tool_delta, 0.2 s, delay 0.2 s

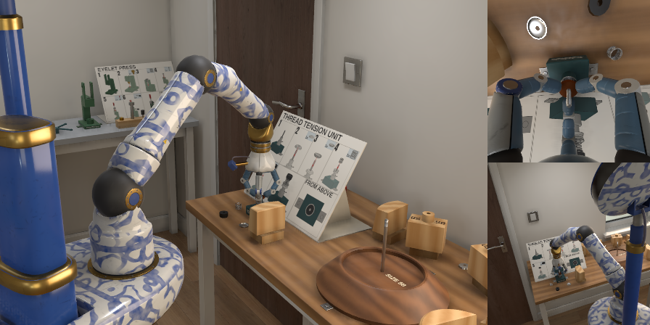R 49 659 1613, 0 100 0, 11 0 99, 23, tips 0 -20 132, 17 10 133, -16 9 133. Base. Camera 719, 0 32 95, 100 0 0

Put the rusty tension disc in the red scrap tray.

R500500475500500500485t500502499i496497497m505497497 B500500500
